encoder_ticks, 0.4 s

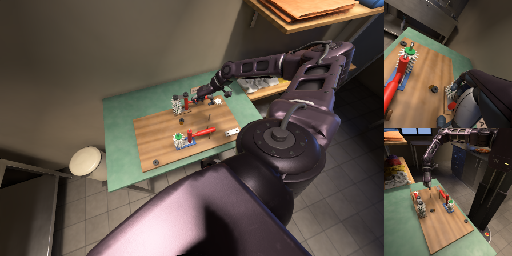R joints 70 84 -102 97 124 -35 -58, 388 -348 177, -8 7 -99, 70 72 0, 32, tips 13 8 91, 13 70 92, 5 37 62, -8 34 55, -18 33 50. Torso joints 808. Base. Head -39 62. Camera 100 -45 710, 37 -30 -88, -64 -77 0
2842,3008,888,3157,3459,1651,1390,32,13,8,91,13,70,92,5,37,62,-8,34,55,-18,33,50,808,0,0,2048,1599,2749

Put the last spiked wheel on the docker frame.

2804,3033,878,3062,3398,1817,1621,33,13,8,92,12,70,91,5,37,62,-8,34,55,-18,33,50,808,0,0,2048,1600,2749
